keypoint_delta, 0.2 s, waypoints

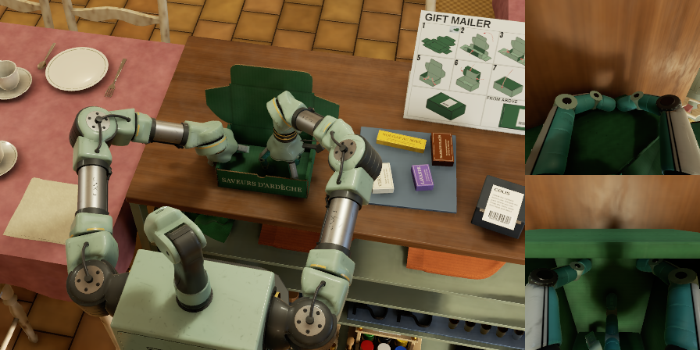R 23 1539 1210, 1 100 1, -65 1 -76, 69, tips 0 -42 146, 40 23 144, -34 18 144. L -135 1541 1290, 12 83 54, -38 -47 80, 13, tips 0 16 131, 9 1 130, -17 -8 131. Base. Camera 1555, -2 79 61, 100 3 0

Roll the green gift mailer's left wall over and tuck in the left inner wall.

R501520500506501508495501494t500496501i500500503m495505503 L491523502495474534517509485t500517502i521484501m491494502 B500500500
